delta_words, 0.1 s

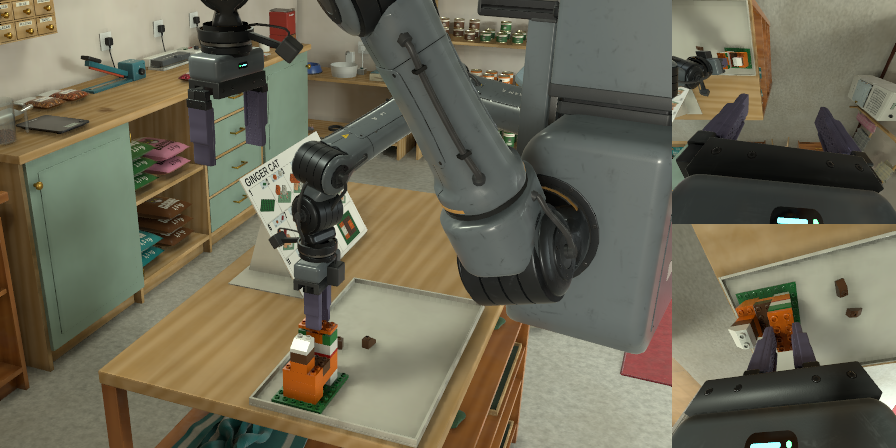R -29 694 1237, 0 100 0, 41 0 91, 25. L -136 298 991, 0 100 0, -53 0 -85, 94. Base. Camera 831, 0 38 92, 100 0 0

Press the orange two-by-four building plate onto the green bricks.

R right 1 down 8 close 24 L right 0 B500500500
